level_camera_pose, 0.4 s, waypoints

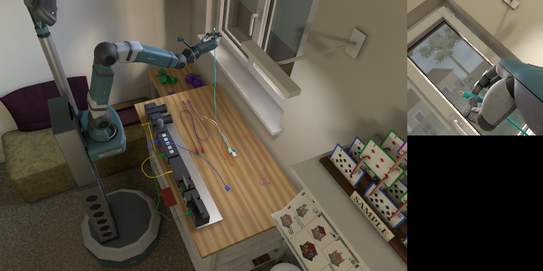R 93 846 1421, 39 -16 90, 87 -24 -42, 0, tips 18 34 107, 19 53 109, 6 45 63. Base. Camera 2351, 3 75 66, 100 -4 0
R523712605539484590587476458000t500500500i500500500m500500500 B500500500

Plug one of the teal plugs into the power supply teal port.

R521703606538480590587475458000t501511493i503484488
